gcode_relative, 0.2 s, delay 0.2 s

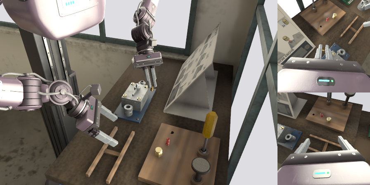R 328 -111 937, 52 44 -73, 64 -77 0, 98. L 304 155 950, 52 -40 -75, -61 -79 0, 10. Base. Camera 688 -482 1463, -46 66 -60, 82 57 0

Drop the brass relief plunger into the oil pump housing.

T1 G91 G1 X0.0 Y0.3 Z0.0
T2 G91 G1 X-34.4 Y28.5 Z-6.5 A0.0 B-0.1 C-3.3 S0.0
